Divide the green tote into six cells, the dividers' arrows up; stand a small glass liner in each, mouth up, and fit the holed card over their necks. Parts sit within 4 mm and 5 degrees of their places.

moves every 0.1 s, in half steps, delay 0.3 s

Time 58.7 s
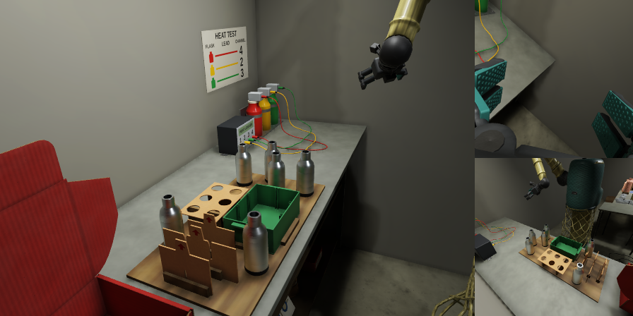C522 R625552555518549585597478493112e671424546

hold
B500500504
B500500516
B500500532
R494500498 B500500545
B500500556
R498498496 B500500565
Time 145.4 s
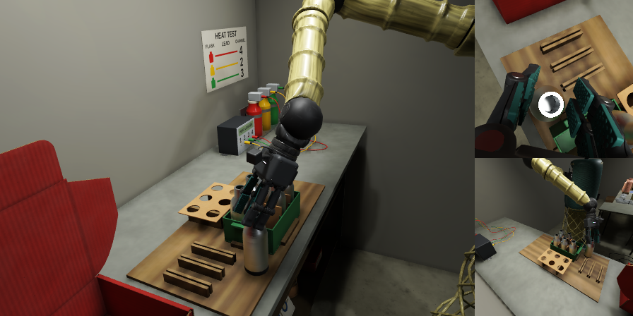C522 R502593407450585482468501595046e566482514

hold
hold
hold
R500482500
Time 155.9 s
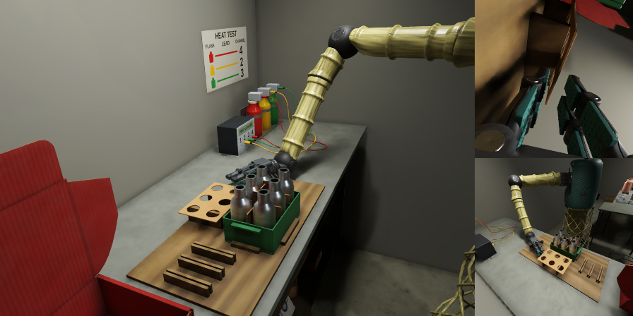C522 R491619496420500440500400500023e596520565

R496498496
hold
R500500500500500500477
R500500500
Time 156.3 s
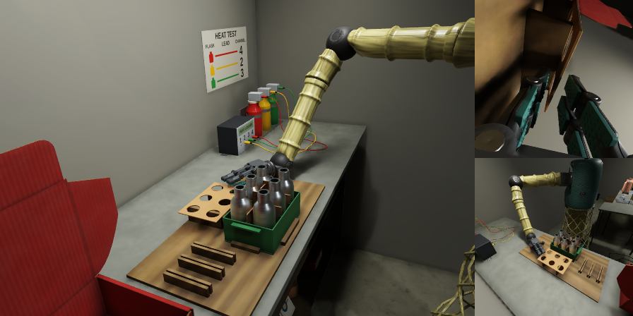C522 R488619494420500440500400500023e594521564

hold
hold
hold
hold
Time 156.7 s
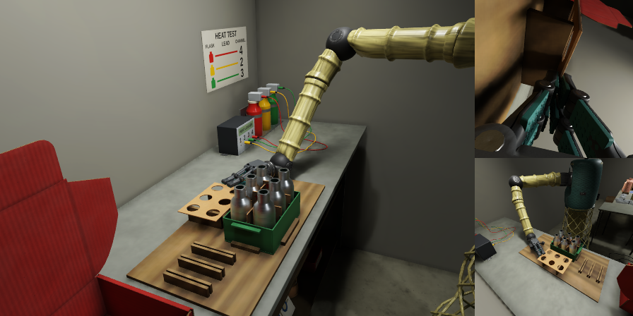C522 R488619494420500440500400500003e594521564

R500480498
R502456498
R506426496
R513408493e542442529
R517406489e548448532
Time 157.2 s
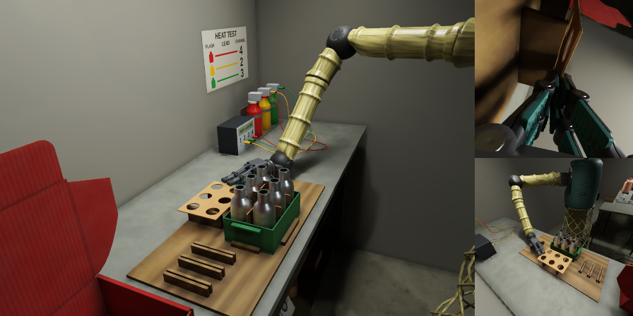C522 R488614494420500440500400500003e596518565

R521416486
R527436482
R536452479
R548466474
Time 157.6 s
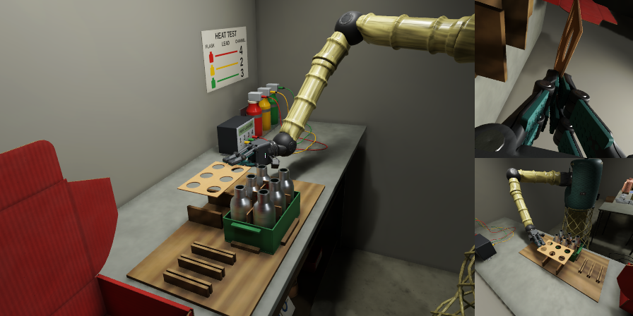C522 R492595492420500440500400500003e605506571

R561476469
R575488460500500500500
R584496452e536510523
R584504452
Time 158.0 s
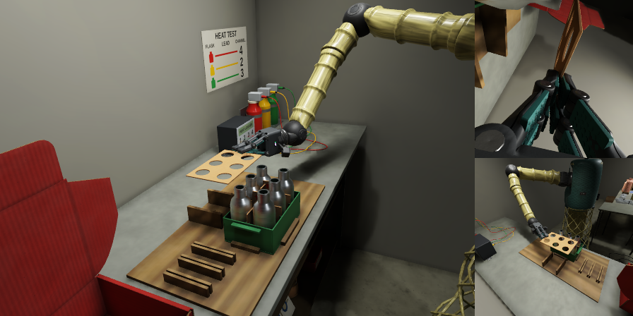C522 R502587487420500440500400500003e613502576

R575510460
R548518472
R523522484
R509516493
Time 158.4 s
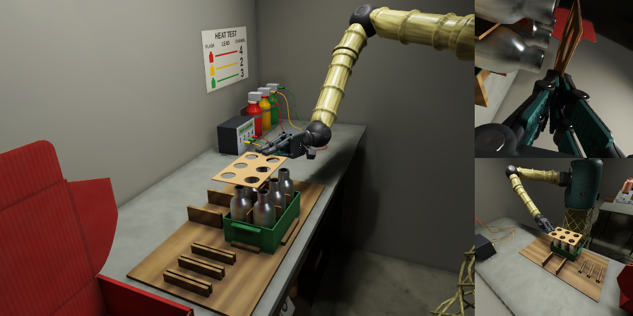C522 R520588477419500441500400500003e619504580

hold
hold
hold
hold
